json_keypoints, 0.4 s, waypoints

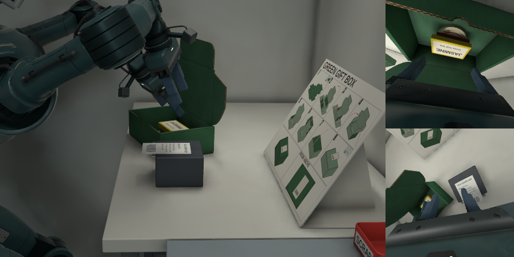R 421 -212 207, 42 3 -91, -58 -76 -29, 54. L 494 9 109, 59 2 -80, -1 100 1, 110. Base. Camera -55 -1264 487, 42 86 -30, 90 -43 2
{"right": {"points": [371.5, -214.7, 316.3, 442.9, -183.3, 217.8, 399.9, -239.9, 196.6]}, "left": {"points": [423.1, 6.9, 205.5, 493.5, 73.6, 109.6, 495.0, -56.1, 108.2]}, "base": [0.0, 0.0, 0.000]}

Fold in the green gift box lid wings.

{"right": {"points": [421.9, -259.7, 300.9, 504.7, -212.8, 218.9, 444.9, -234.5, 180.0]}, "left": {"points": [418.9, 88.6, 223.9, 504.5, 142.5, 134.5, 494.7, 19.1, 136.3]}, "base": [0.1, 0.2, 0.000]}
